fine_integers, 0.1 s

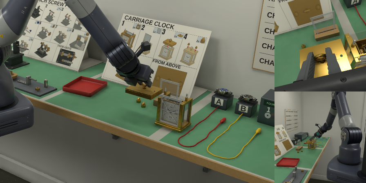R 508 -243 136, 74 20 -64, 27 -96 0, 25. Camera -561 -1279 697, 66 66 -37, 72 -69 6
50776,-24253,13621,-27228,-3740,-12771,2464

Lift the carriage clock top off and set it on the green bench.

50413,-23445,8942,-27152,-3784,-12772,0
